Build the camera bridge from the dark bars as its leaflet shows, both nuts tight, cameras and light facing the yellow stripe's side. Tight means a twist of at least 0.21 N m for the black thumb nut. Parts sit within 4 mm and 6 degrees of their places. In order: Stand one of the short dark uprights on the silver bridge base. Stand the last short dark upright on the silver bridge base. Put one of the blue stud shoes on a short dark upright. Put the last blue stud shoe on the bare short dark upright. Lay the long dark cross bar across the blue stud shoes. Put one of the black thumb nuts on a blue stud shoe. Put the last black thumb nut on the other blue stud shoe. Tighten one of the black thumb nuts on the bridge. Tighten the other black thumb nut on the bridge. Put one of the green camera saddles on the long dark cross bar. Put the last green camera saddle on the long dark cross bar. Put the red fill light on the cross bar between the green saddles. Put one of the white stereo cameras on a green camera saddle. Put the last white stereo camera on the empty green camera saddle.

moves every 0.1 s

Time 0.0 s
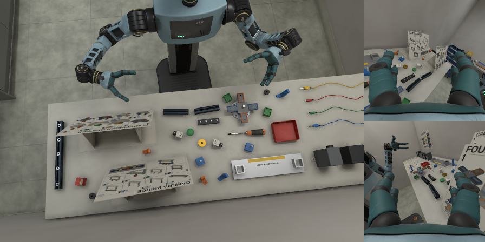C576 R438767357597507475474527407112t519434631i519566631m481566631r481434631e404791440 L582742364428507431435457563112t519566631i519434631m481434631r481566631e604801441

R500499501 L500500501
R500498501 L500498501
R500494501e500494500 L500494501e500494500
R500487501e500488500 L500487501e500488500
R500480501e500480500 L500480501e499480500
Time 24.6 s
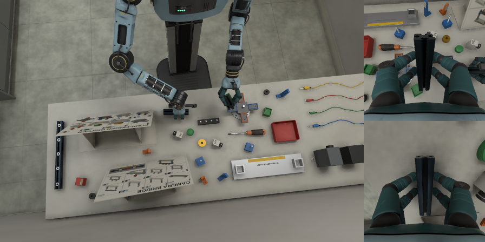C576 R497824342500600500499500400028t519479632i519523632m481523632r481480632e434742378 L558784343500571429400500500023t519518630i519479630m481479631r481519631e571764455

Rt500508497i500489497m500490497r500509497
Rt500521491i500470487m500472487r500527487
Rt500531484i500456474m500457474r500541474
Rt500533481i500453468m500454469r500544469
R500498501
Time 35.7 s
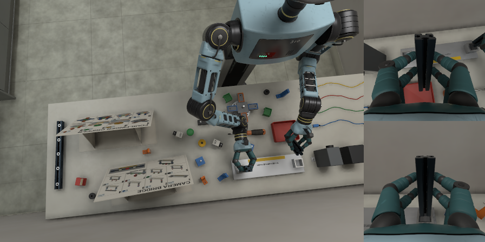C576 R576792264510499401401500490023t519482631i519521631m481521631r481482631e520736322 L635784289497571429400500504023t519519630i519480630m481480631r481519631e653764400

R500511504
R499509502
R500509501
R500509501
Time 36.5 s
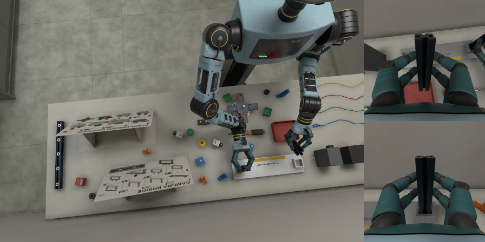C576 R576800264510499401401500490023t519482631i519521631m481521631r481482631e523740325 L635784289497571429400500504023t519519630i519480630m481480631r481519631e653764400

R500513502e503513510
R499510502
hold
hold
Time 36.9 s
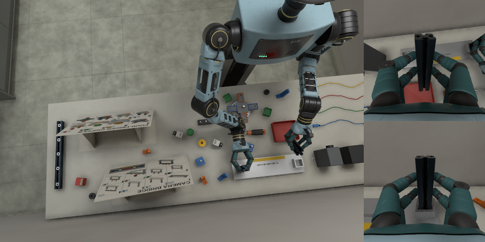C576 R576803264510499401401500490023t519482631i519521631m481521631r481482631e524744328 L635784289497571429400500504023t519519630i519480630m481480631r481519631e653764400

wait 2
Rt500516494i500472488m500473488r500525488
Rt500499500i500499500m500501500r500501500
Rt500498500i500502500m500502500r500498500
Rt500496500i500504500m500504500r500496500
Rt500489500i500510500m500510500r500490500
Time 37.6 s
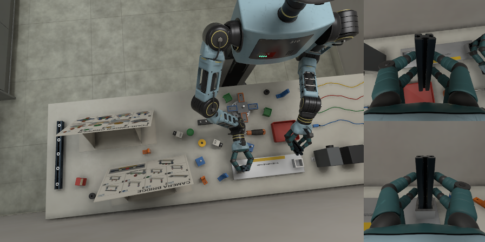C576 R576804265510499401401500490029t519479631i519524631m481524631r481479631e524744328 L635784289497571429400500504023t519519630i519480630m481480631r481519631e653764400

Rt500480499i500519499m500518499r500481499
Rt500485500i500513500m500512500r500485500
Rt500492500i500506500
Rt500499500m500501500r500497500
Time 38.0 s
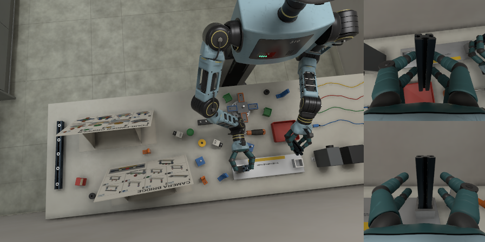C576 R576804265511499401401500489060t519462631i519538631m481538631r481463631e524744328 L635784289497571429400500504023t519519630i519480630m481480631r481519631e653764400

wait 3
R500498504
R499495509
R498491517500500499500
R497487526
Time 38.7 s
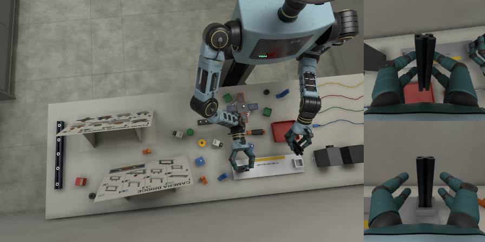C576 R576803267510500401401500490059t519462631i519538631m481538631r481463631e523743328 L635784289497571429400500504023t519519630i519480630m481480631r481519631e653764400

R496485530502500490500
R495486529505501477500 Lm500546463
R494489524509501461500
R494493518512502448500
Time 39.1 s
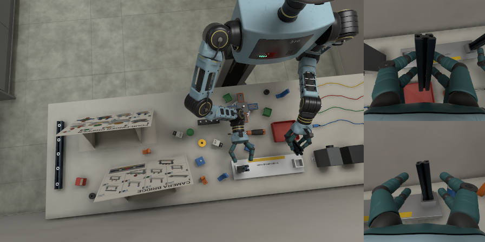C576 R575799275510503401402520491059t519462631i519537631m481538631r481463631e516742328 L635784289497571429400500505023t519519630i519480630m481480631r481519631e653764400

R494495514514503439500e476501510
R495496512515504434500e477501511
R495496511516506432500e477501512
R495497511516507432500e477501514
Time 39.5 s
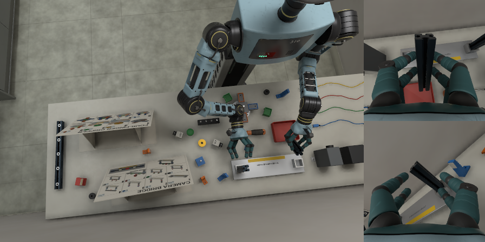C576 R573798279511512401438578502059t519462631i519537631m481538631r481463631e508742332 L634784289497571429400500505023t519519630i519480630m481480631r481519631e653764400

R494497511516509432500e477501515
R494497511517511433500e478501516
R494497511517513433500e479502516
R494497511518514433500e479501517
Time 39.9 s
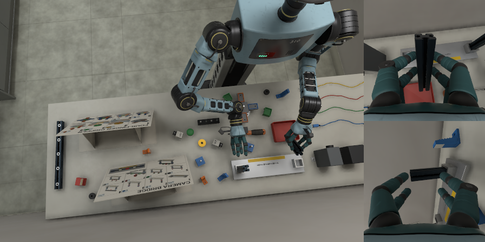C576 R571797283512521403508597522059t519462631i519537631m481538631r481463631e501743337 L634784289497571429400500505023t519519630i519480630m481480631r481519631e653764400

R494497511518516434500e480501517
R494497511518517434500e481501518
R494496511518519435500e483501518
R495496510518521435500e484501518
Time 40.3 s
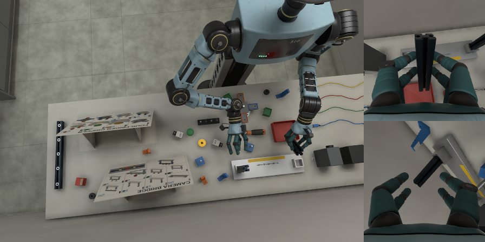C576 R569797286514531406574560530059t519462631i519537631m481538631r481463631e495743342 L634784289497571429400500505023t519519630i519480630m481480631r481519631e653764400

R495497510518523436500e485501518
R494497510518524437500e486501519
R494497511518526437500e487501519
R494497511519527438500e487500519
